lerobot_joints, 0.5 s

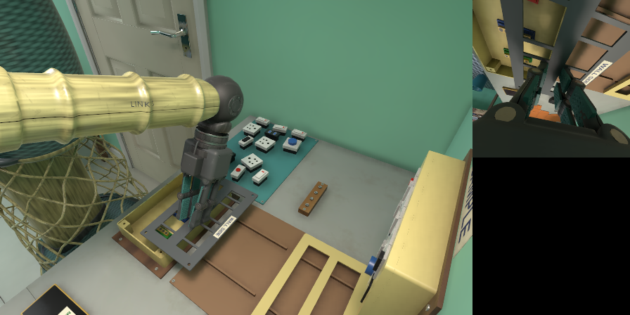R joints 108 33 62 106 -84 -97 -7, 689 -177 869, -11 -46 -88, 97 -25 1, 22. Torso joints 563. Camera 924 -485 1321, -31 70 -64, 93 37 -4
{"j1.pos": 108.2, "j2.pos": 32.7, "j3.pos": 62.4, "j4.pos": 105.8, "j5.pos": -83.6, "j6.pos": -97.0, "j7.pos": -7.2, "grip.pos": 20, "t1.pos": 562.7}

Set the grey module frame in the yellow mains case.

{"j1.pos": 108.2, "j2.pos": 33.5, "j3.pos": 62.2, "j4.pos": 113.9, "j5.pos": -82.6, "j6.pos": -96.5, "j7.pos": 0.4, "grip.pos": 11, "t1.pos": 562.1}
